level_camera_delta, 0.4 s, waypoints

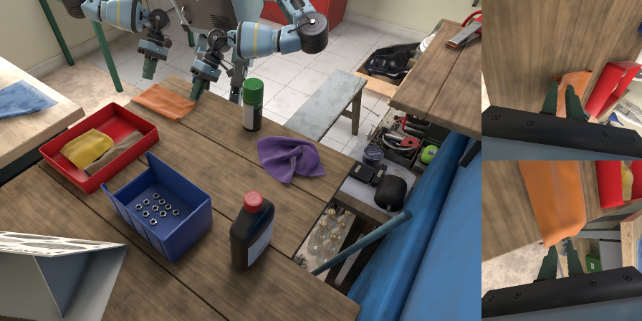R -365 714 1061, -28 76 -59, -46 -65 -61, 17. L -171 714 933, -46 76 -46, -46 -65 -61, 15. Base. Camera 750, -1 75 66, 100 1 0

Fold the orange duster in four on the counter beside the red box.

R501487512500500500502 L511497512500500500503 B500500500
